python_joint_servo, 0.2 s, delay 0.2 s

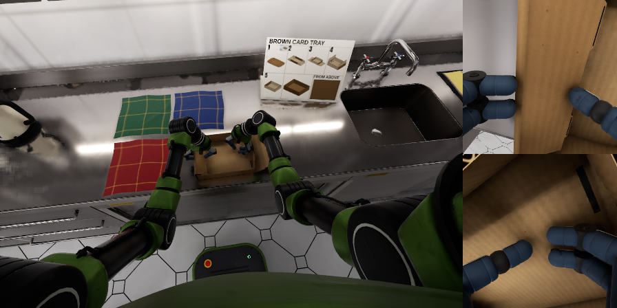R joints -1 20 65 46 -72 113, 586 -112 6, -10 16 -98, -47 -88 -10, 12, tips 0 -15 130, 12 14 130, -12 14 130. L joints -15 17 77 27 -87 105, 553 73 40, 1 22 -98, 0 -98 -22, 44, tips 0 34 130, 12 -26 122, -12 -27 122. Torso joints 785. Base. Camera 90 -12 874, 48 -7 -87, -15 -99 0
right.servo_j([-0.023, 0.342, 1.132, 0.801, -1.262, 1.964])
right.gripper.move(0.012)
right.move_thumb(0.000, -0.015, 0.130)
right.move_index(0.012, 0.014, 0.130)
right.move_middle(-0.012, 0.014, 0.130)
left.servo_j([-0.259, 0.301, 1.352, 0.463, -1.522, 1.840])
left.gripper.move(0.044)
left.move_thumb(0.000, 0.034, 0.130)
left.move_index(0.012, -0.026, 0.122)
left.move_middle(-0.012, -0.027, 0.122)
torso.move(0.785)
base.move(0.000, 0.000, 0.000)

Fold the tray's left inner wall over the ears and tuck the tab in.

right.servo_j([-0.019, 0.346, 1.109, 0.811, -1.258, 1.957])
right.gripper.move(0.019)
right.move_index(0.012, 0.027, 0.137)
left.servo_j([-0.315, 0.332, 1.306, 0.335, -1.539, 1.885])
left.gripper.move(0.029)
left.move_thumb(0.000, 0.018, 0.124)
left.move_index(0.012, -0.023, 0.129)
left.move_middle(-0.012, -0.024, 0.129)
torso.move(0.784)
